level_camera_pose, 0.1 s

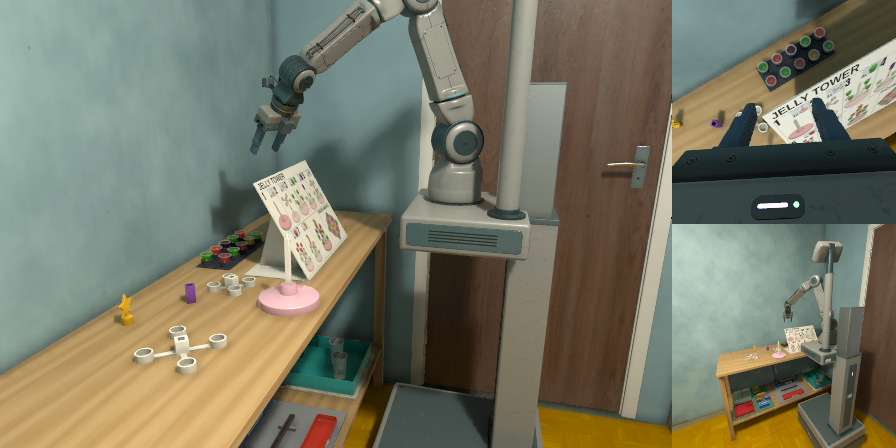R -189 170 1359, -43 83 36, 66 1 75, 64. Base. Camera 525, 0 27 96, 100 0 0
R453542590457583536566501575064 B500500500

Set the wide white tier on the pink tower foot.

R442547582453585524548501588064
